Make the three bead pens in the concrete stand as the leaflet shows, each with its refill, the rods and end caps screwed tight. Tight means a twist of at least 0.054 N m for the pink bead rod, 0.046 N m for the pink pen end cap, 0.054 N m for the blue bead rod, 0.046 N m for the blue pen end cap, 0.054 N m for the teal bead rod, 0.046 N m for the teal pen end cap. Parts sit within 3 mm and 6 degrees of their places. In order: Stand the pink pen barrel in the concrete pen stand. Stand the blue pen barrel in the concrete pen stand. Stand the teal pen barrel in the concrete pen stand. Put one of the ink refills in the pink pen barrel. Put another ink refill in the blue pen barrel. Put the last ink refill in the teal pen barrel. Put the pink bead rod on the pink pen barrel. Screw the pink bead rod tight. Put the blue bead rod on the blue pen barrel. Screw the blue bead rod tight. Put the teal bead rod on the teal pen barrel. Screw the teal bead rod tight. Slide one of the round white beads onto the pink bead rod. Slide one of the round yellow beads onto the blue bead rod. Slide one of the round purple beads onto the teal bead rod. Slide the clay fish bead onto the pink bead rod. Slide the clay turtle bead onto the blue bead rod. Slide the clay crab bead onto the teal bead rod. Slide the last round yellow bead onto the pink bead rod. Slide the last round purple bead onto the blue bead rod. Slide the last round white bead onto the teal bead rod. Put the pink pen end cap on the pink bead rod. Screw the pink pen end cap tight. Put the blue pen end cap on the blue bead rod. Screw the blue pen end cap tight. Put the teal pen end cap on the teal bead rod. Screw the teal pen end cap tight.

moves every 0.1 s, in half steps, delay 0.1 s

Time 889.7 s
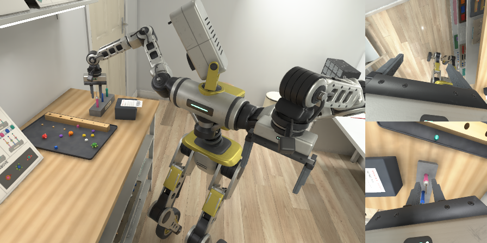C531 R398660559500600500404500473027e464575565 L557596355500600500419500558110e612562396

R503426487
R507452468500498500500
R509492442500494498500
R513526423500494498500e488498494
R514546411498494500500
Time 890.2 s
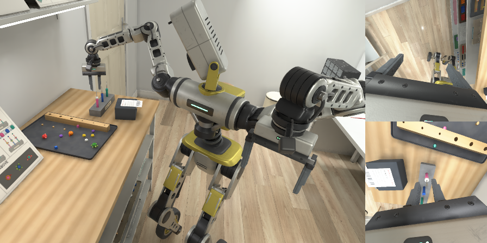C531 R400650548500600501405501470027e466570563 L557596355500600500419500558110e612561396

R515550406498494500500
R516550408500494500500
R516550408500492500500
R515550406500492500500
R515550406498494500500
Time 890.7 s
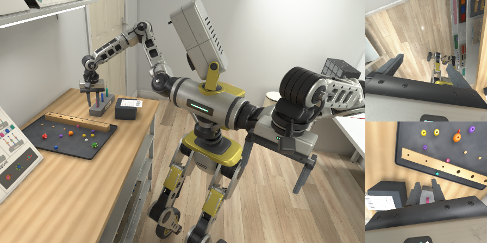C531 R404662526500600501406500465027e455571558 L557596355500600500419500558110e612561396

R516550410498494500500e444528480
R516546416500494500500
R513538429500494500500
R509528449
R505516468498498500500
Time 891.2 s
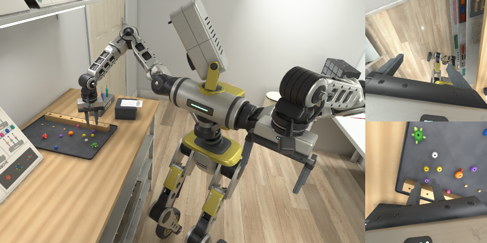C531 R408674503500600501408500460027e442579552 L557596355500600500419500558110e613561396

hold
R500502498
hold
R500500500
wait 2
R500514498
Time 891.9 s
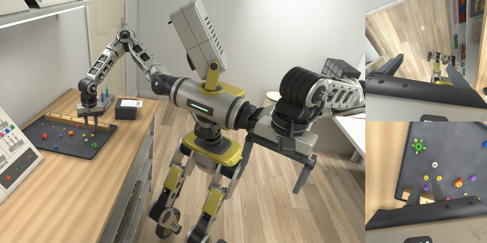C531 R408675502500600500409500460027e441580552 L557596355500600500419500558110e613561396

R502530498
R502538498
R500536500
R500530500
R500524500
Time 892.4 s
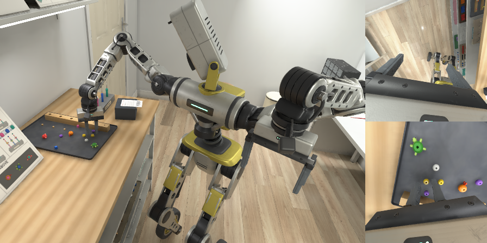C531 R408683501500600500409500459027e437584551 L557596355500600500419500558110e613561396

R500514500
hold
hold
hold
R500500500500500500483
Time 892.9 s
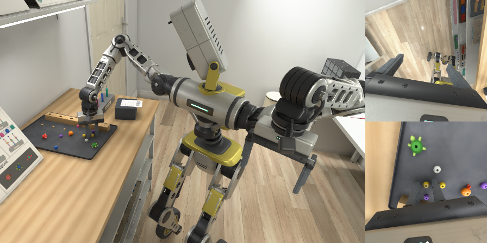C531 R408685501500600500409500460027e436585550 L557596355500600500419500558110e613561396

hold
hold
hold
R500490500500500500496
R500472500
R499450506
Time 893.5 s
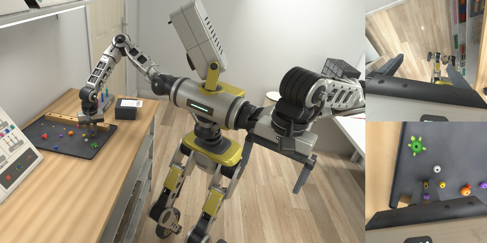C531 R408683501500600500409500460014e437584551 L557596355500600500419500558110e612561396

R499434521
R495428542
R493434567
R492442582500502500500
R491446588e566476530
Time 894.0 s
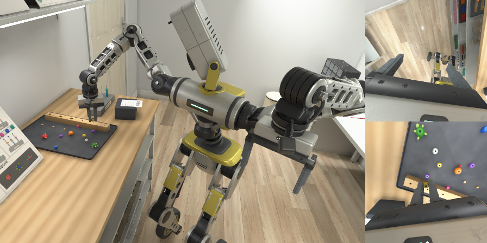C531 R407666514500600500408499460014e452572556 L557596355500600500419500558110e612561396

R490446592502502500500e562486529
R490450592
R491454594500502500500
R489460595500502500500
R489466597502502500500
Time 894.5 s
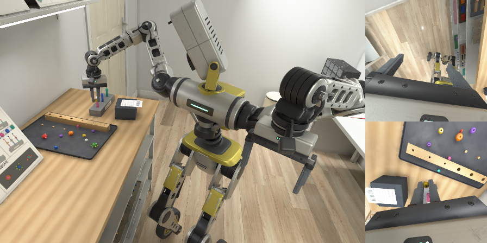C531 R404653539499600499408499462014e467569563 L557596355500600500419500558110e612561396

R488472599502502500500
R489476603
R489480605500502500500
R490484601e504522516
R489488595502502500500e497524515
